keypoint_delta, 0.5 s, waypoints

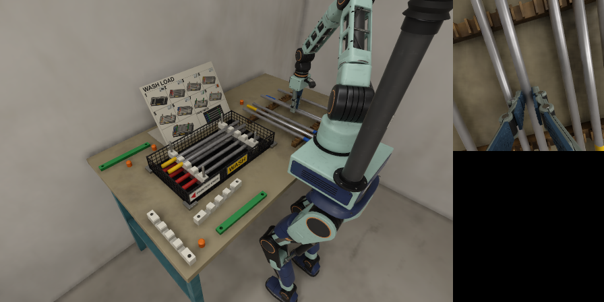R 357 692 1150, 0 100 0, -71 0 -70, 16. Base. Camera 752, -1 65 76, 100 1 0

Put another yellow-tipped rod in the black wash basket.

R462410468493500486509500519 B500500500
